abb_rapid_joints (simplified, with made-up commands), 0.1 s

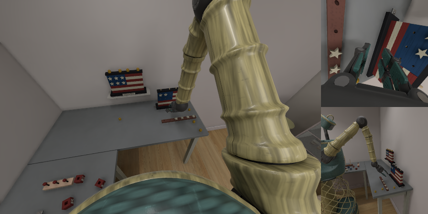R joints 132 1 -2 124 -2 34 -88, 740 -245 99, 67 -1 -75, 75 -2 67, 31. Torso joints 674. Base. Head -12 44. Camera 131 -18 726, 71 -15 -69, -20 -98 0
MoveAbsJ [131.9,1.2,-1.8,123.6,-2.1,33.5,-88.3], v10, fine, tool0;
g_MoveTo 31.5;
Set_torso [673.6];
Set_base [0.0,0.0,0.0];
Set_head [-11.7,43.8];

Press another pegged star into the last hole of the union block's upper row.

MoveAbsJ [133.2,2.0,-2.2,121.8,-3.4,20.3,-88.0], v100, fine, tool0;
Set_base [-0.1,0.0,0.0];
